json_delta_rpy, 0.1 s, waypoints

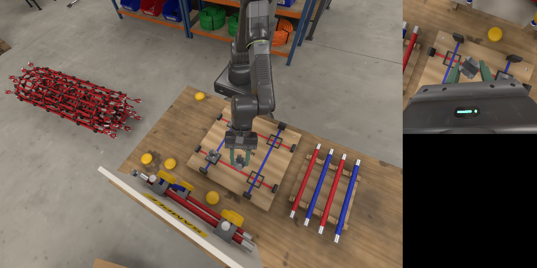R 616 275 116, 45 23 -86, 45 -89 0, 43. Base. Camera 887 381 817, -37 -37 -85, -54 83 -12

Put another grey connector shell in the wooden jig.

{"arm": {"position": {"x": 3.4, "y": 61.5, "z": -19.6}, "rotation": {"roll": 0.2, "pitch": -0.2, "yaw": 9.1}, "grip": 0.24}, "base": {"forward": 0.0, "left": -0.4, "turn_left": 0.0}}
